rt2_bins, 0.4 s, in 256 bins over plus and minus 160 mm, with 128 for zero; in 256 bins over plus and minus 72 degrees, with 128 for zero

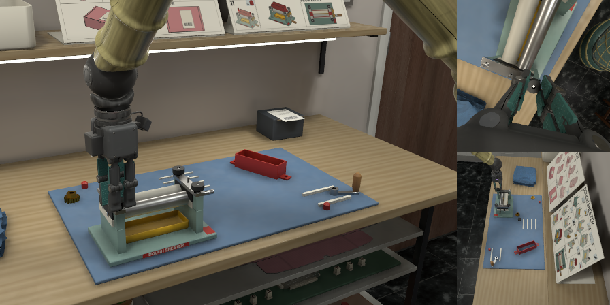R 596 -639 140, 0 1 -100, -35 94 1, 23. Base. Camera 653 220 562, -28 -89 -37, -96 29 3

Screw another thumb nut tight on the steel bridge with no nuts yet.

0 128 128 128 128 128 44 213 128 128 128
